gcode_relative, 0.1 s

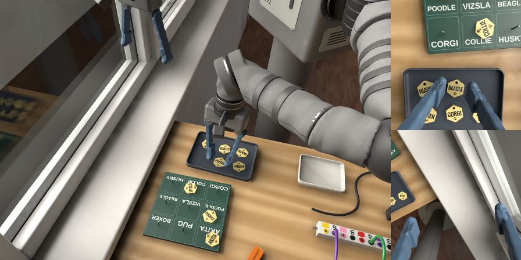R 491 0 1087, 0 0 -100, 54 -84 0, 124. L 389 250 883, 12 10 -99, 65 -76 0, 33. Camera 642 687 1532, -26 -62 -74, -92 39 0

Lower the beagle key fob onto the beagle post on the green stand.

G4 P0
